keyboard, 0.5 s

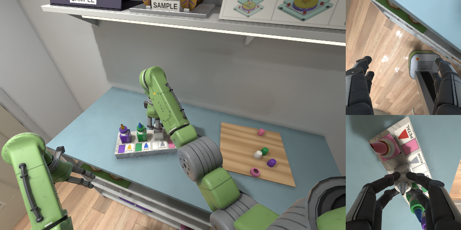R -70 537 465, 0 100 0, -32 0 -95, 11, tips 19 -13 146, 18 14 145, -18 14 146, -18 -15 146. L -390 597 218, 0 100 0, 99 0 17, 126, tips 18 74 147, 18 -74 147, -18 -74 147, -18 74 147. Base. Head -10 45. Camera 671, 0 71 71, 100 0 0

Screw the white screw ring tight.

R> e59 x11
